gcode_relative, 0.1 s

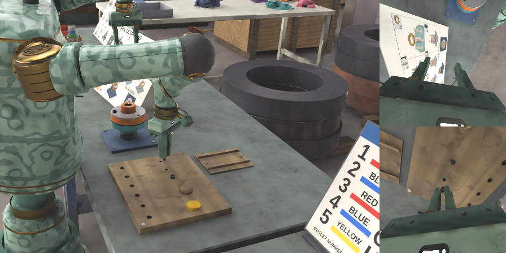R 375 -96 49, 0 0 -100, -79 -62 0, 11. L 386 374 242, 1 -9 -100, -100 -2 0, 59. Base. Camera -7 -1174 683, 35 83 -43, 93 -37 4

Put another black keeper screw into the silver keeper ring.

T1 G91 G1 X-1.9 Y19.8 Z10.6 A0.1 B0.0 C8.1 S0.0
